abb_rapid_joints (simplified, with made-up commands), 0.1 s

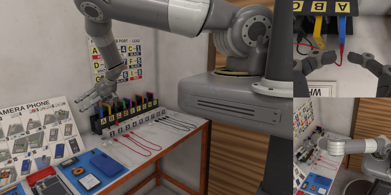R joints -45 71 -58 103 -42 -44 19, 776 22 975, 65 0 -76, 3 100 2, 19, tips 0 -22 157, 30 125 157, 0 20 160, -30 125 156. Torso joints 904. Base. Camera -108 535 1267, 68 -68 -27, -72 -70 -4
MoveAbsJ [-45.4,70.5,-57.9,103.3,-41.6,-43.7,18.5], v10, fine, tool0;
g_MoveTo 18.9;
Set_thumb [0.0,-22.2,157.4];
Set_index [30.3,124.9,156.7];
Set_middle [0.0,20.0,160.0];
Set_ring [-30.3,125.3,156.5];
Set_torso [903.6];
Set_base [0.0,0.0,0.0];

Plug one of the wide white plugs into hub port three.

MoveAbsJ [-47.9,68.5,-59.2,107.8,-40.7,-45.0,17.5], v200, fine, tool0;
g_MoveTo 19.3;
Set_thumb [0.0,-22.6,157.5];
Set_index [30.3,125.1,157.1];
Set_middle [0.0,20.1,159.9];
Set_ring [-30.3,125.2,156.6];
Set_torso [902.8];
